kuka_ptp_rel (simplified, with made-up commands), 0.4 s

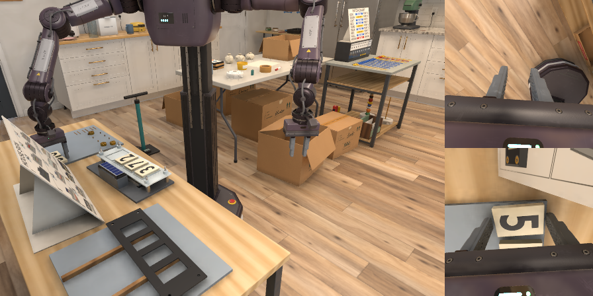R joints 70 48 -126 61 -38 10 -129, 458 -435 26, 0 0 -100, 87 -49 -1, 83. L joints 82 79 -124 85 -48 2 -68, 360 517 117, 0 0 -100, 26 -97 0, 34. Torso joints 851. Base. Camera 1335 485 618, -86 -22 -46, -24 97 -1

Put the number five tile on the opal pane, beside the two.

R: PTP_REL {A1 -0.01, A2 0.31, A3 0.09, A4 0.31, A5 0.34, A6 -0.19, A7 -0.07}
R: GRIP(64.5)
